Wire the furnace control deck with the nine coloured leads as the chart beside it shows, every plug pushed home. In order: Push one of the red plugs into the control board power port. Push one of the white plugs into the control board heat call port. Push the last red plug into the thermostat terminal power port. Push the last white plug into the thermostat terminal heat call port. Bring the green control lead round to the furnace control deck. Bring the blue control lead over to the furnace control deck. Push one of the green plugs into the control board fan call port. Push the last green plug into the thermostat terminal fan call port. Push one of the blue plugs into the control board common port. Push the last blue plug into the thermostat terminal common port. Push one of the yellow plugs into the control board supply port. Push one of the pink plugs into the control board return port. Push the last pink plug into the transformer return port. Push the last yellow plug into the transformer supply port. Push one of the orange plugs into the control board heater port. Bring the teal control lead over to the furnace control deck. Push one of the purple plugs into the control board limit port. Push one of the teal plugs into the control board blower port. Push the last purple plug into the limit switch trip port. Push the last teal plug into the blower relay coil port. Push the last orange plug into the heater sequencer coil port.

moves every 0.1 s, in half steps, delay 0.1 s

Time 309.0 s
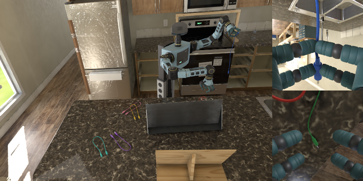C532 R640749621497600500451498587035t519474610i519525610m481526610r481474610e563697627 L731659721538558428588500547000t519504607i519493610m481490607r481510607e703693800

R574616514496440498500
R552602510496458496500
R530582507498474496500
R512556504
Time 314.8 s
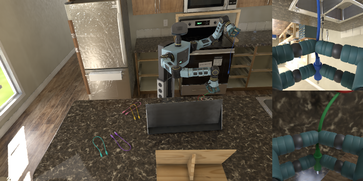C532 R644739604503600500465500594000t519496608i519506608m481510607r481490607e571695629 L731659721538558428589500546000t519504607i519494610m481490607r481510607e703693800

R437430462500594498500
R419464473500604500500
R405488481500610502500e422494488
R399502485502614504500
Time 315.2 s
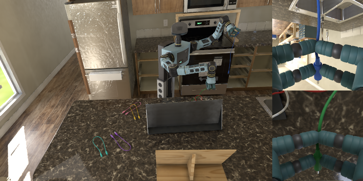C532 R635728598504600499516500599000t519496608i519506608m481510607r481490607e565690628 L731659721538558428589500546000t519504607i519494610m481490607r481510607e703693800

R400508487502616504500
R402512487504618502500
R403514485504618502500
R407514479504616502500
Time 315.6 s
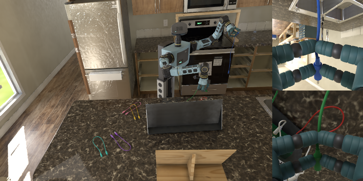C532 R619729596502600498572500569000t519496608i519506607m481510607r481490607e551691627 L731659721538558428589500546000t519504607i519494610m481490607r481510607e703693800

R413514471504610502500
R427518454502594502500
R442524438502574502500
R464528427502548502500
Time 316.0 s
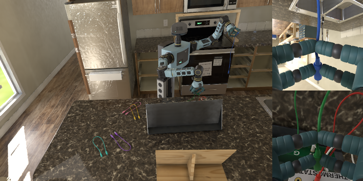C532 R606732590500600499598500518000t519496608i519506607m481510607r481490607e541693627 L731659721538558428589500546000t519504607i519494610m481490607r481510607e703693800

R480528425500528500500
R490522438
R495514458
R497506478
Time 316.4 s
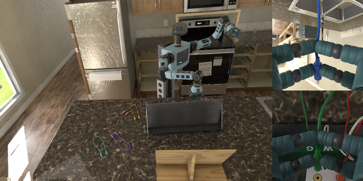C532 R602736579500600500600500501000t519496608i519506607m481510607r481490607e543694627 L731659721538558428589500547000t519504607i519494610m481490607r481510607e703693800

R498502490498500500500
hold
hold
hold
hold
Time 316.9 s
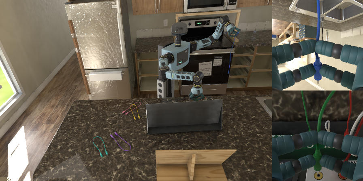C532 R602737577500600500600500500000t519496608i519506607m481510607r481490607e545694627 L731659721538558428589500547000t519504607i519494610m481490607r481510607e703693800

hold
R498498504
R500498504
R500498504
hold
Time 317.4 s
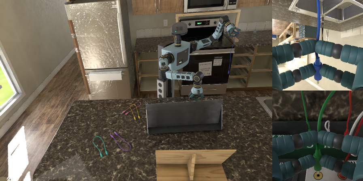C532 R602737577500600499600500501000t519496608i519506607m481510607r481490607e545694627 L731659721538558428589500547000t519504607i519494610m481490607r481510607e703693800

hold
R498498494506500500500
R498498488510500500500
R498502484
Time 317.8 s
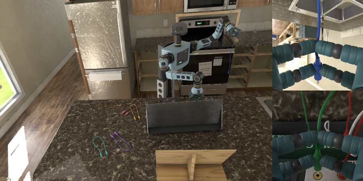C532 R603737576500600501600500501000t519496608i519506607m481510607r481490607e546694627 L731659721538558428589500547000t519504607i519494610m481490607r481510607e703693800

R498506484
R500508486502500500500
R498508486
R498504486
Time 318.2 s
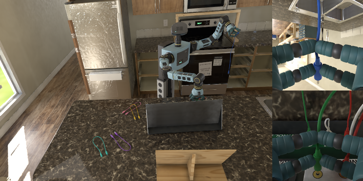C532 R603738574500600504600500500000t519496608i519506607m481510607r481490607e550694626 L731659721538558428589500547000t519504607i519493610m481490607r481510607e703693800

R498502486
R498498486
R500498484
R497500480
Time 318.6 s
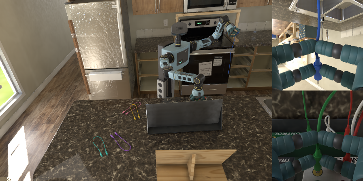C532 R603738572500600504600500501000t519496608i519506607m481510607r481490607e552693626 L731659722538557428589500547000t519504607i519493610m481490607r481510607e703693800

R497500480
R497500478
R497502476
hold
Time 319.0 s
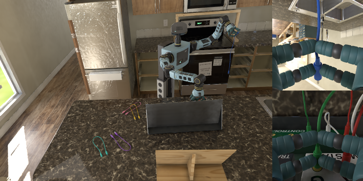C532 R603737570500600504600500500000t519496608i519506607m481508606r481491607e555693627 L731659722538557428589500547000t519504607i519493610m481490607r481510607e703693800

hold
R498504494
R498504498
R498504502
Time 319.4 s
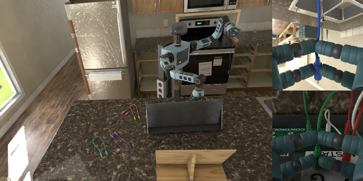C532 R603738569500600504600500500000t519496608i519506607m481508606r481491607e557693627 L731659722538557428589500547000t519504607i519493610m481490607r481510607e703693800

R498504506
hold
hold
hold
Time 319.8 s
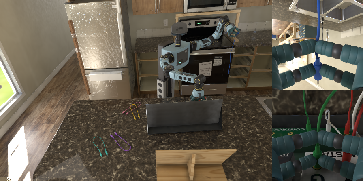C532 R603738569500600504600500500000t519496608i519506607m481509606r481491607e555693626 L731659721538558428589500546000t519504607i519493610m481490607r481510607e703693800

hold
hold
R498498502500500500500
hold
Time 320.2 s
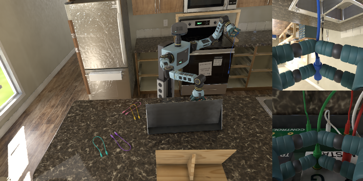C532 R603738569500600504600500500000t519496608i519506607m481509607r481491607e555693626 L731659721538558428589500547000t519504607i519493610m481490607r481510607e703693800

hold
Rr500518483
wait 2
Re512510500
R498500502502500500500e514518500
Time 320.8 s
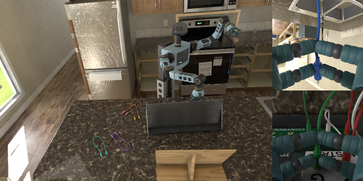C532 R603737569500600504600500500000t519496608i519506607m481509607r481491608e555693626 L731659721538558428589500546000t519504607i519493610m481490607r481510607e703693800

R498502504t500508493i500487488m500488489r500513488
R498504506t500494499i500502498m500501498r500500497
Rt500482502i500517503m500514503r500486502
Ri500521503m500518503r500483503
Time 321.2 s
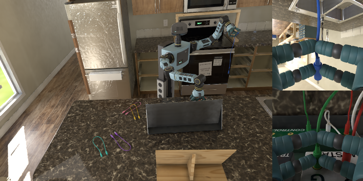C532 R603738570500600504600500500000t519492607i519506606m481509606r481490607e555695626 L731659721538558428589500546000t519504607i519493610m481490607r481510607e703693800

Rt500482502i500520503m500518504r500481504
R496500502t500492501i500510501m500509502r500491502
Rr500497501
hold
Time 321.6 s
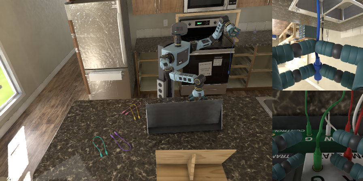C532 R603738570500600504600500500035t519474610i519526610m481525610r481474610e555695626 L731659721538558428589500546000t519504607i519493610m481490607r481510607e703693800

hold
hold
R498494506m500502501
R498486510
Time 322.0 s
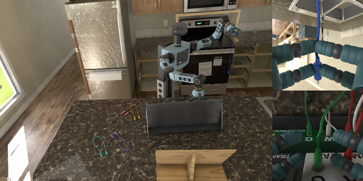C532 R602738570500600504600500500035t519474610i519526610m481525610r481474611e555695626 L731659721538558428589500546000t519504607i519493610m481490607r481510607e703693800

R497470524
R493454540496500500500m500501500
R480458553486502498500m500500499
R462476559474506497500
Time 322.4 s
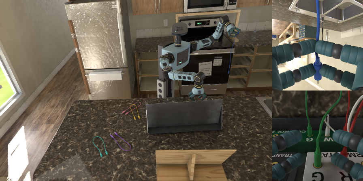C532 R602733573500600503600500500035t519474610i519526610m481526611r481474611e552695626 L731659721538558428589500546000t519504607i519493610m481490607r481510607e703693800

R436514556458514495500
R415548549444518494500
R421558536446516494500
R441548528460510495500
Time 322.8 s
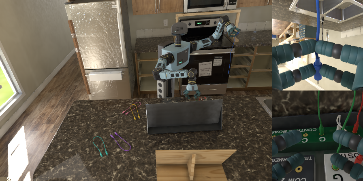C532 R593736581501598478600497493035t519474610i519526610m481525610r481474611e531697630 L731659721538558428589500546000t519504607i519493610m481490607r481510607e703693800

R461534517474506497500
R470528513482504499500
R474526509484504498500
R472524509484504498500
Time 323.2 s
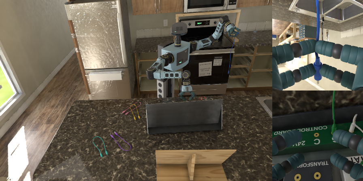C532 R586742583502593462599494490035t519474610i519526610m481525610r481474611e517698636 L731659721538558428589500546000t519504607i519493610m481490607r481510607e703693800

R472524509484504498500
R472524509484504498500
R468526511484500498500e467498527
R455538521484488498500e445486546
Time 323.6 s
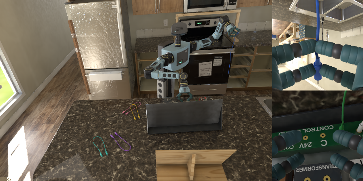C532 R582745584501589454599492488035t519474610i519526610m481525610r481474611e512698640 L731659721538558428589500546000t519504607i519494610m481490607r481510607e703693800

R443548536490470498500
R438550552508446502500
R442544560524424507500e444446570
R446536562536410513500e472412549
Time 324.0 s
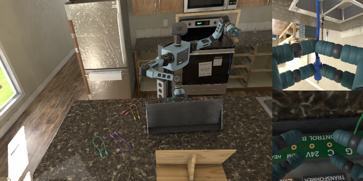C532 R574753589510587453599493507035t519474610i519526610m481525610r481474611e502695648 L731659721538558428589500546000t519504607i519493610m481490607r481510607e703693800

R452532560541404521500
R456526555541400527500
R458528555539400531500
R458532553535402533500
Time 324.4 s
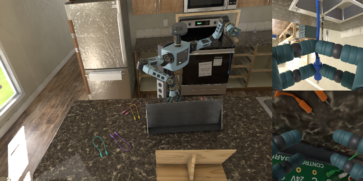C532 R566759599516597480584498555035t519474610i519526610m481525610r481474611e498684655 L731659721538558428589500546000t519504607i519493610m481490607r481510607e703693799

R460538549529410535500
R465548541521424531500
R473556531515440526500
R483556521509462518500
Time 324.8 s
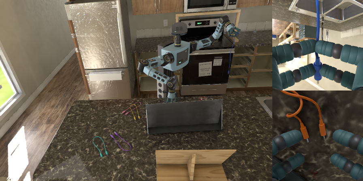C532 R559766607503600499549499587035t519474610i519526610m481525610r481474611e500686652 L731659721538558428589500547000t519504607i519493610m481490607r481510607e703693800

R490546512504480512500
R494530508
R498514504500496502500
hold
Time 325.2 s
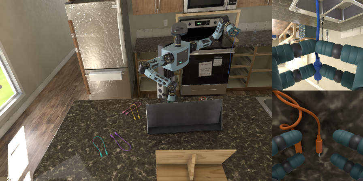C532 R558773609497600502538499592035t519474610i519526610m481525610r481474611e501689649 L731659721538558428589500546000t519504607i519493610m481490607r481510607e703693800

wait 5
Lt500488489
R498500500
hold
hold
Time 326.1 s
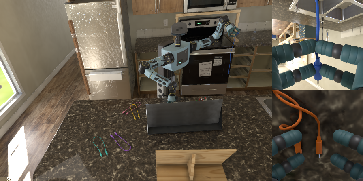C532 R557773609497600502538499593035t519474610i519526610m481525610r481474611e501690649 L731659721538558428589500546000t519504607i519493610m481490607r481510607e703693800

hold
R502518502t500504499i500496499m500496499r500503498
R504536504
R504550506m500495500r500504499
R504552506t500505500i500495500m500495500r500505500
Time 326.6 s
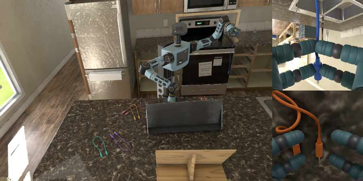C532 R558776609497600502538499593029t519477609i519523609m481523609r481476609e502691648 L731659721538558428589500547000t519504607i519493610m481490607r481510607e703693800

R502544504t500505500i500495500m500495500r500505500
R500534504t500505500i500495500m500495500r500505500
R500520502t500505500i500495500m500495500r500505500
Rt500505500i500495500m500495501r500504501
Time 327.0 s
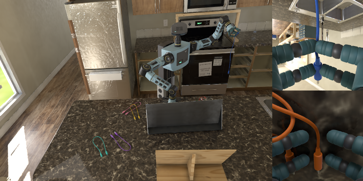C532 R558783609497600502538500593019t519483609i519518609m481517608r481482608e503694647 L731659721538558428589500546000t519504607i519493610m481490607r481510607e703693800

R498510502500500500500t500505500i500495500m500496501r500504501
Rt500505500i500495500m500496501r500504501
Rt500505500i500495500m500496501r500504501
Rt500504501i500496501m500501502r500499502
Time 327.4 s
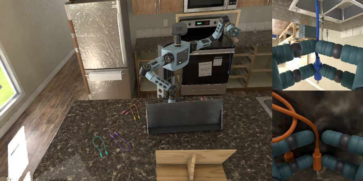C532 R559783609497600501538500593006t519489608i519512608m481512607r481487607e503694647 L731659721538558428589500546000t519504607i519493610m481490607r481510607e703693800

Rt500504501i500496501
Rt500504501i500496501
Rt500505500i500495500
Rt500503498i500496497m500496499r500504499
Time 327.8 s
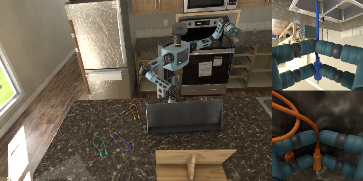C532 R559783609497600501538500593000t519493609i519509609m481512608r481486608e503694647 L731659721538558428589500547000t519504607i519493610m481490607r481510607e703693800

Rt500508493i500487490m500488492r500513492
Rt500513488i500481482m500481484r500519484
Rt500513487i500480480m500481483r500519483
Rt500512489i500482482
